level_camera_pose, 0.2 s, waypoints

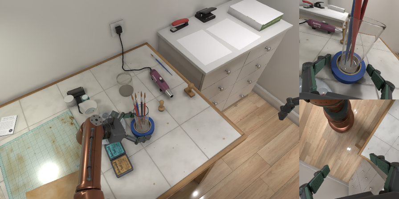R 479 560 331, 0 100 0, -98 0 20, 138. L -53 836 477, 76 50 41, 48 0 -88, 126. Camera 1617, -2 80 60, 100 2 0
R620640333500600500402500520138 L487709369576550541548500412126

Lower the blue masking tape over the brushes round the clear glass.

L480703365576550541548500412138
